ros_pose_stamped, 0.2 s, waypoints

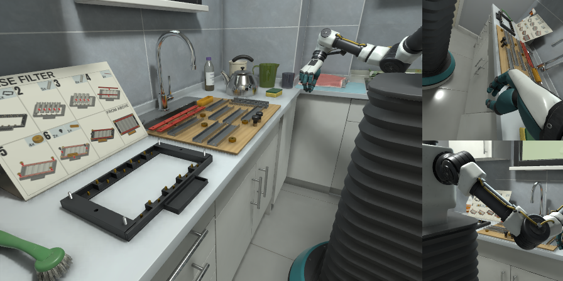R 442 -394 85, 0 0 -100, 21 98 0, 13, tips 15 33 124, 24 60 125, 6 60 126, -10 40 66, -21 39 60. Base. Camera 88 802 359, 58 -70 -43, -78 -63 -2
pose: {position: {x: 0.4423, y: -0.3936, z: 0.0852}, orientation: {x: -0.104, y: -0.995, z: 0.000, w: 0.001}}
gripper: {position: 0.0128}
thumb: {thumb_x: 0.0147, thumb_y: 0.0325, thumb_z: 0.1244}
index: {index_x: 0.0238, index_y: 0.0604, index_z: 0.1253}
middle: {middle_x: 0.0060, middle_y: 0.0603, middle_z: 0.1255}
ring: {ring_x: -0.0101, ring_y: 0.0402, ring_z: 0.0659}
little: {little_x: -0.0215, little_y: 0.0388, little_z: 0.0596}
base: {forward: 0.0000, left: 0.0000, turn_left: 0.000}

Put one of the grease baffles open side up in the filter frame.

pose: {position: {x: 0.4394, y: -0.3935, z: 0.0868}, orientation: {x: -0.104, y: -0.995, z: 0.000, w: 0.000}}
gripper: {position: 0.0130}
thumb: {thumb_x: 0.0148, thumb_y: 0.0323, thumb_z: 0.1244}
index: {index_x: 0.0241, index_y: 0.0609, index_z: 0.1258}
middle: {middle_x: 0.0060, middle_y: 0.0605, middle_z: 0.1256}
ring: {ring_x: -0.0101, ring_y: 0.0403, ring_z: 0.0660}
little: {little_x: -0.0212, little_y: 0.0388, little_z: 0.0597}
base: {forward: 0.0109, left: -0.0001, turn_left: 0.040}
